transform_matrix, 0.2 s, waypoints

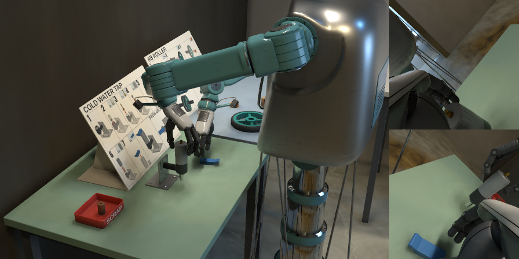R 369 -25 50, 0 0 -100, -5 100 0, 37, tips 15 21 125, 21 73 126, 4 72 125. L 370 136 139, 0 0 -100, 99 -14 0, 51, tips 15 -14 124, 22 -80 126, 4 -80 126. Base. Camera -300 1354 886, 41 -80 -44, -89 -45 -1
right matrix: -0.999 -0.052 -0.002 0.369 -0.052 0.999 0.000 -0.025 0.002 0.000 -1.000 0.050; gripper: 0.037; thumb: 0.015 0.021 0.125; index: 0.021 0.073 0.126; middle: 0.004 0.072 0.125
left matrix: 0.144 0.990 0.001 0.370 0.990 -0.144 -0.001 0.136 -0.001 0.002 -1.000 0.139; gripper: 0.051; thumb: 0.015 -0.014 0.124; index: 0.022 -0.080 0.126; middle: 0.004 -0.080 0.126
base: 0.000 0.000 0.000

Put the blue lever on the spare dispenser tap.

right matrix: -0.999 -0.052 -0.002 0.368 -0.052 0.999 0.000 -0.025 0.002 0.000 -1.000 0.050; index: 0.021 0.072 0.125
left matrix: -0.321 0.947 0.002 0.369 0.947 0.321 0.000 0.137 -0.001 0.002 -1.000 0.139
base: -0.001 0.000 0.000
